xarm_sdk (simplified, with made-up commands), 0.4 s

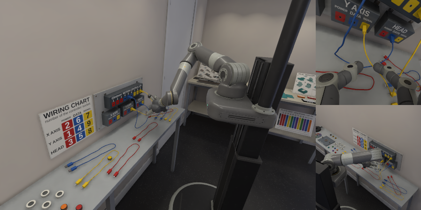R 543 -166 977, 63 -46 -62, -24 -88 40, 21, tips 0 -23 176, 30 125 157, 0 21 178, -30 125 157. Base. Camera 250 907 1523, 19 -89 -41, -97 -23 6
arm.set_servo_cartesian([543.3, -166.4, 976.8, 147.2, -42.1, 7.9])
arm.set_gripper_position(115)
arm.move_thumb(0.0, -23.2, 176.2)
arm.move_index(30.3, 124.8, 156.9)
arm.move_middle(0.0, 20.7, 178.1)
arm.move_ring(-30.3, 124.5, 156.9)
base.move(0.0, 0.0, 0.0)

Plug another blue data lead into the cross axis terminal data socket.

arm.set_servo_cartesian([469.3, -203.9, 982.7, 159.3, -27.9, 8.8])
arm.move_thumb(0.0, -23.2, 176.1)
arm.move_index(30.3, 124.4, 156.7)
arm.move_ring(-30.3, 124.6, 156.8)
base.move(-0.1, 0.0, 0.0)
